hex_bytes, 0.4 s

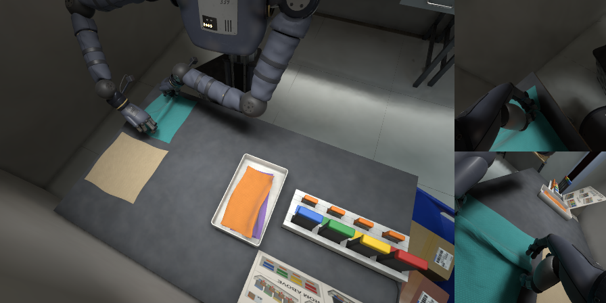R -396 854 598, 0 100 -1, 87 -1 -50, 40, tips 15 19 124, 24 74 125, 6 74 125, -10 41 66, -22 39 59. L -297 859 776, 0 100 0, 86 0 -51, 0, tips 14 -43 123, 23 -56 125, 6 -57 124, -10 -43 56, -22 -42 51. Base. Camera 891, -5 88 48, 100 6 0

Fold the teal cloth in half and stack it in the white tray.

8027FF8A98007FF7F3961800800800800800800800800800800800800800800800800800800800800800FFF800800800800800800800800800800800800800800800800800800
